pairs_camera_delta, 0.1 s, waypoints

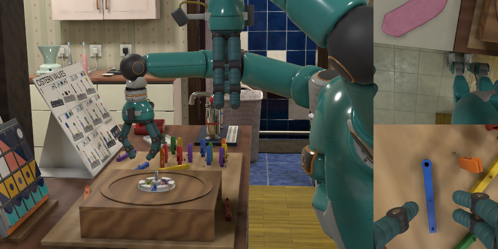R -122 78 1616, 8 98 19, 93 0 -37, 37, tips 0 -28 146, 12 26 146, -12 26 146. L 62 -52 935, 2 98 21, 5 -21 98, 126, tips 0 75 145, 12 -74 147, -12 -74 147. Base. Camera 466, -2 -98 -20

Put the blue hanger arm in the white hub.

R: position x=-1 y=+3 z=+3 rotation rx=+0.1 ry=-0.5 rz=+0.1 grip=+1 thumb thumb_x=+0 thumb_y=-1 thumb_z=+0 index index_x=+0 index_y=+0 index_z=+0 middle middle_x=+0 middle_y=+0 middle_z=+0 | L: position x=+0 y=+0 z=+0 rotation rx=+0.0 ry=+0.1 rz=-0.1 | base forward=+0 left=+0 turn_left=+0.0
